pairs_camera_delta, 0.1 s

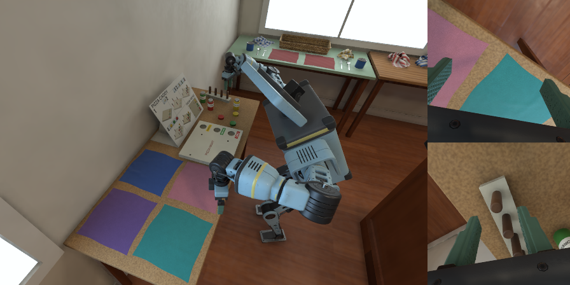R 104 -410 1619, -2 73 68, -58 55 -60, 46. L 23 223 888, -3 72 69, 4 69 -72, 110. Base. Camera 1749, 3 -72 -69

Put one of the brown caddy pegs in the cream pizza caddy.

R: position x=-1 y=+6 z=+6 rotation rx=+0.5 ry=-0.2 rz=-0.1 | L: position x=+0 y=+0 z=+0 | base forward=+0 left=+0 turn_left=+0.0
